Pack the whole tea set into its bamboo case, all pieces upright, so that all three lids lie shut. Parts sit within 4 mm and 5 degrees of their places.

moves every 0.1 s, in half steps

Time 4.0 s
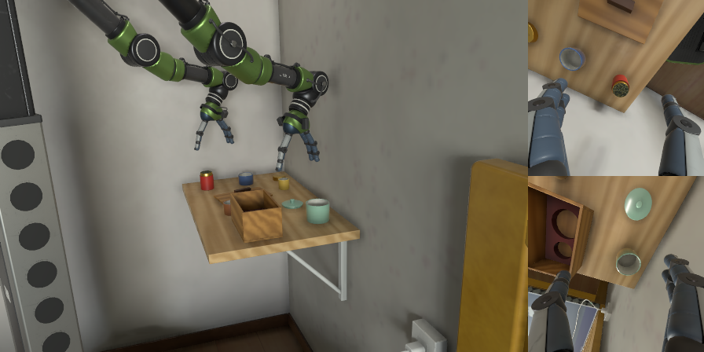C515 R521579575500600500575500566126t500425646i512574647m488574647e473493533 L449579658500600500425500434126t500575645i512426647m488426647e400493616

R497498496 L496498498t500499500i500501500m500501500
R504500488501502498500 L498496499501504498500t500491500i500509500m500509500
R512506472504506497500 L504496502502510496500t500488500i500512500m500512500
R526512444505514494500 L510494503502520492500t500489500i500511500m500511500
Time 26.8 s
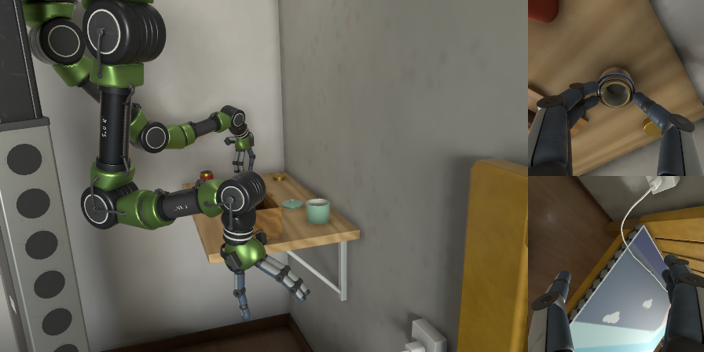C515 R499620449546586480579450464126t500425646i512574647m488574647e410577489 L476612675500600500549501587049t500533645i512467647m488468647e404560601

Lt500510500i500490500m500489500
Lm500491500
hold
hold
L499504497
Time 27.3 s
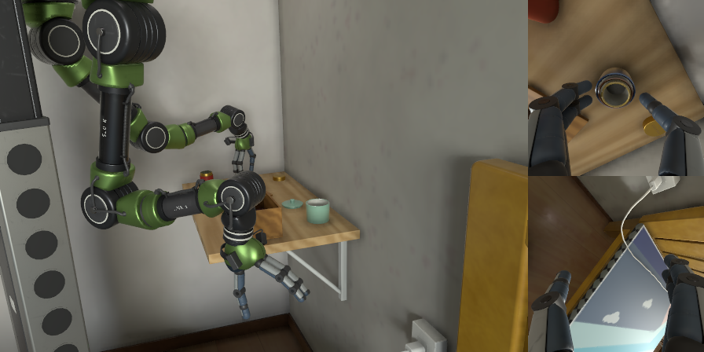C515 R499620449546586480579450464126t500425646i512574647m488574647e410577489 L476612675500600500549501587067t500542645i512458647m488459647e404560601

L499510497
L498514499
L498514499t500496500i500504500m500504500
L498510499t500495500
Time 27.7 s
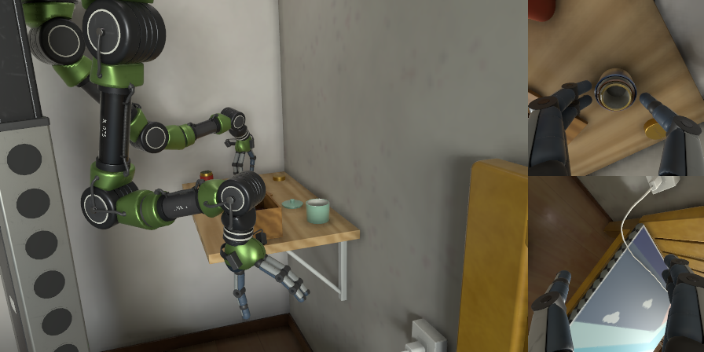C515 R499620449546586480579450464126t500425646i512574647m488574647e410577489 L476614675500600499549501587067t500542645i512458647m488459647e404560601

L498506499t500495500i500505500m500505500
Lt500495500i500505500m500505500
Lt500495500i500505500m500505500
L498500499t500495500i500505500m500505500
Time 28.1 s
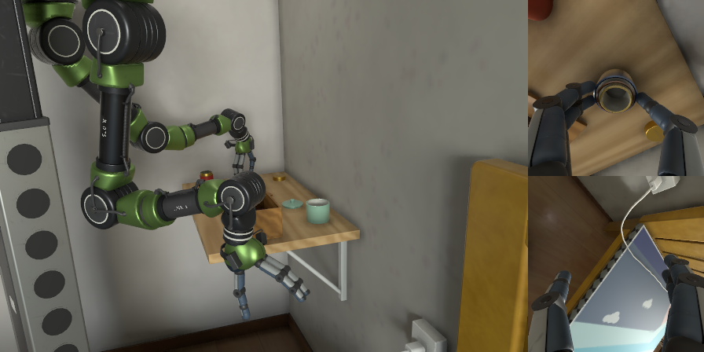C515 R499620449546586480579450464126t500425646i512574647m488574647e410577489 L476615675500600500549501587055t500536646i512464647m488465647e404560601

Lt500501500i500501500m500506500
Lt500497499i500503499m500502499
Lt500494499i500505499m500504499
Lt500489498i500507498m500506498
Li500507499
Lm500507499
L498494499
L499480497
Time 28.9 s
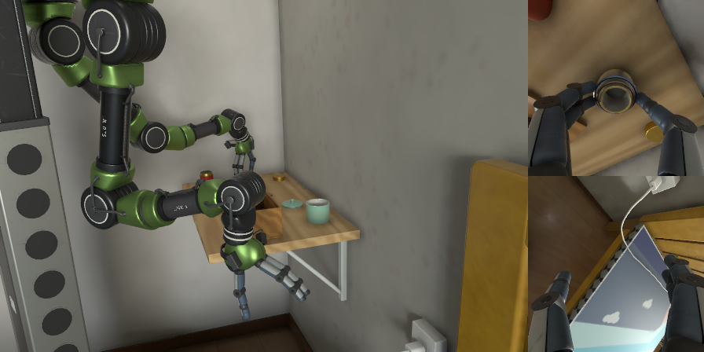C515 R499620449546586480579450464126t500425646i512574647m488574647e410577489 L476615675500600499549501587053t500535645i512465647m488466647e404560601

L501464494
L512448477
L523442455500504500500
L540452426500506500500
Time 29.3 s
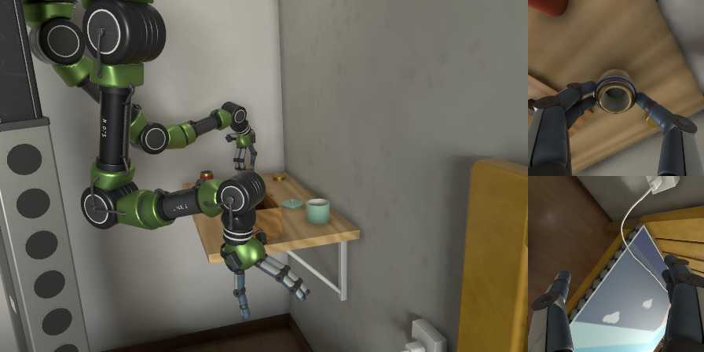C515 R499620449546586480579450464126t500425646i512574647m488574647e410577489 L478607671500600500550500587053t500535645i512465647m488466647e404560600

L554466404500510500500
L563478391500510500500
L564482387500510500500
L564484384500510500500
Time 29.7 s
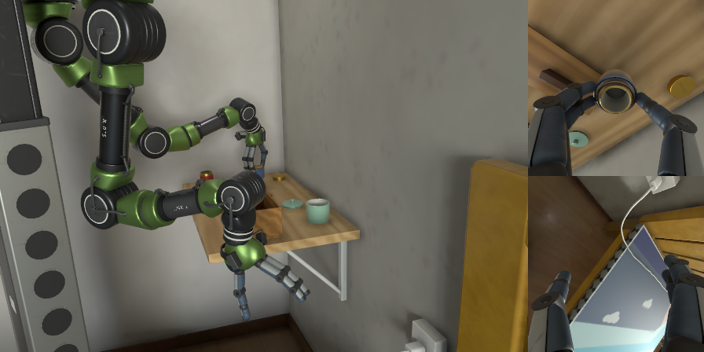C515 R499620449546586480579450464126t500425646i512574647m488574647e410577489 L489603652500600500555500584053t500535645i512465647m488466647e407562592

L564484384500512500500
L565484385500512500500
L564484387500510500500
L564486387500510500500
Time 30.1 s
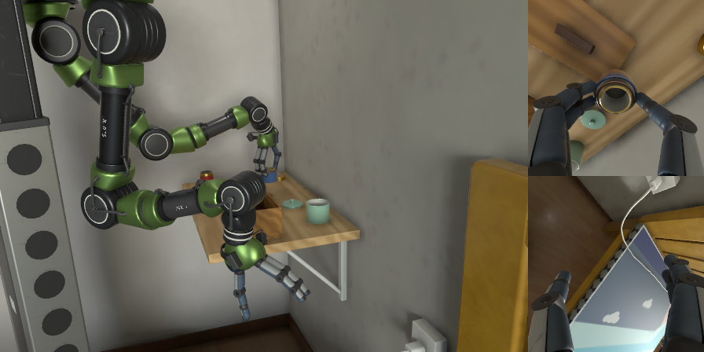C515 R499620449546586480579450464126t500425646i512574647m488574647e410577489 L501601632500600501560500580053t500535645i512465647m488466647e412562585

L563486386498510499500
L563484386498512499500
L563482386498512499500
L563484386500510500500
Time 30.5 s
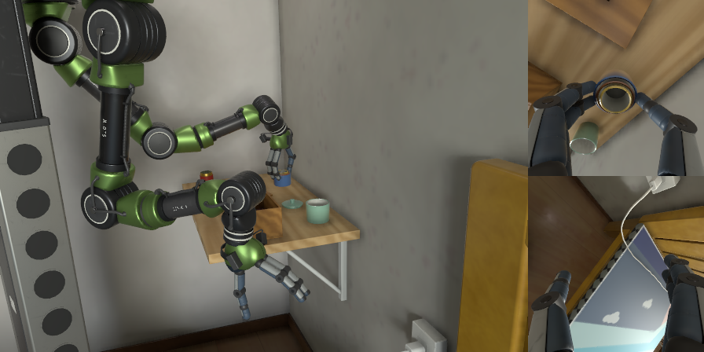C515 R499620449546586480579450464126t500425646i512574647m488574647e410577489 L512599613500600500565500576053t500535645i512465647m488466647e418559578

L564484387500510500500
L564484387500510500500
L564484387499512497500
L563484386499512497500
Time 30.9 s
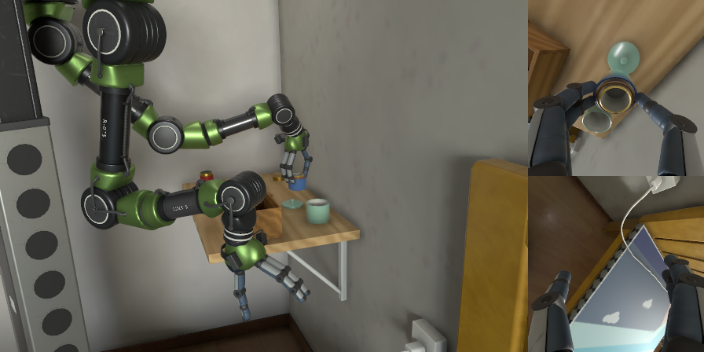C515 R499620448546586480579450464126t500425646i512574647m488574647e410577489 L524597593500600500570500571053t500535645i512465647m488466647e426554571

L562486388501512498500
L560488391500510500500
L555494400500508500500
L541504424498506499500
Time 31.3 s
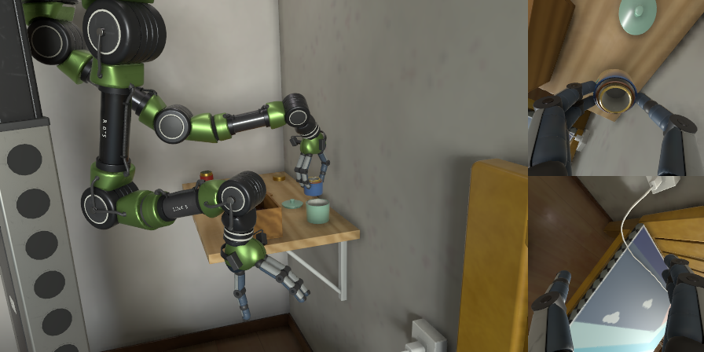C515 R499620448546586480579450464126t500425646i512574647m488574647e410577489 L534596575499600501574500567053t500535645i512465647m488466647e434545563

L525512450
L510512476
L503504490501502498500
hold
